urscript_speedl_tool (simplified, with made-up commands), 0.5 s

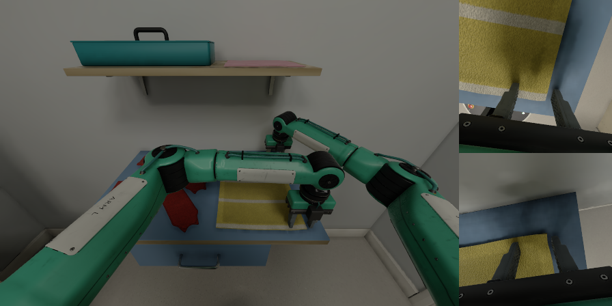R 218 449 658, 0 96 28, 100 1 -1, 49. L 218 451 294, 0 100 -1, 100 0 -1, 50. Base. Head 0 33. Camera 1285, 0 55 83, 100 0 0

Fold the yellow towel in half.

right: speedl(in_tool([0.000, 0.000, 0.000, -0.01, -0.01, 0.00]), a=5)
right: rq_move(198)
left: speedl(in_tool([0.000, -0.001, -0.001, 0.00, 0.00, 0.00]), a=5)
left: rq_move(190)
set_base([0.000, 0.000, 0.000])
set_head([0.00, 0.00])
